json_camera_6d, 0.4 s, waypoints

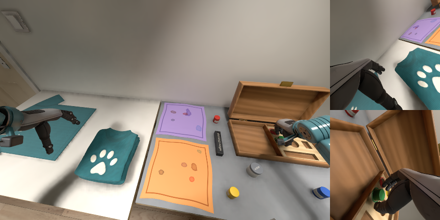R 525 124 561, 39 70 59, 15 -68 71, 46, tips 15 17 124, 21 78 125, 4 77 125. L -343 84 425, 0 72 69, -19 68 -71, 96, tips 15 12 123, 21 -106 124, 4 -106 125. Base. Head -14 43. Camera 523, 0 -73 -69
{"right": {"position": [0.525, 0.124, 0.561], "rotation": [-0.909, 0.192, 0.370, 0.146, -0.685, 0.714], "gripper": 0.046, "thumb": [0.015, 0.017, 0.124], "index": [0.021, 0.078, 0.125], "middle": [0.004, 0.077, 0.125]}, "left": {"position": [-0.343, 0.084, 0.425], "rotation": [0.983, 0.129, -0.133, -0.186, 0.679, -0.710], "gripper": 0.096, "thumb": [0.015, 0.012, 0.123], "index": [0.021, -0.106, 0.124], "middle": [0.004, -0.106, 0.125]}, "base": [0.000, 0.000, 0.000], "head": [-0.249, 0.759]}

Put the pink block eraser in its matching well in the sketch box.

{"right": {"position": [0.541, 0.137, 0.506], "rotation": [-0.946, 0.163, 0.280, 0.096, -0.683, 0.724], "gripper": 0.045, "thumb": [0.015, 0.017, 0.124], "index": [0.021, 0.077, 0.125], "middle": [0.004, 0.076, 0.125]}, "left": {"position": [-0.343, 0.084, 0.425], "rotation": [0.983, 0.129, -0.133, -0.186, 0.679, -0.710], "gripper": 0.096, "thumb": [0.015, 0.012, 0.123], "index": [0.021, -0.106, 0.124], "middle": [0.004, -0.106, 0.125]}, "base": [0.000, 0.000, 0.000], "head": [-0.250, 0.759]}
